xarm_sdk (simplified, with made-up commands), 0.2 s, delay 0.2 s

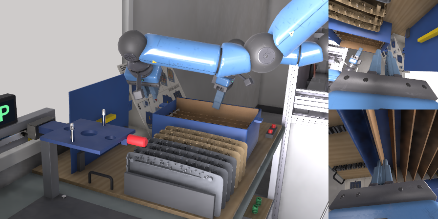R 595 49 142, 22 7 -97, -32 95 0, 2. L 584 425 258, 31 -63 -71, 90 44 0, 16. Base. Camera -178 1218 549, 64 -71 -30, -74 -67 3
right.set_servo_cartesian([595.5, 49.3, 142.0, -179.7, 13.6, -161.1])
right.set_gripper_position(17)
left.set_servo_cartesian([583.7, 424.6, 258.3, 179.8, 44.8, 115.7])
left.set_gripper_position(141)
base.move(0.0, 0.0, 0.0)

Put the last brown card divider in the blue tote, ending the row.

right.set_servo_cartesian([594.8, 48.8, 100.5, -179.8, 13.8, -161.1])
right.set_gripper_position(0)
left.set_servo_cartesian([583.8, 424.7, 258.1, 179.8, 44.8, 115.7])
base.move(0.1, 0.0, 0.0)
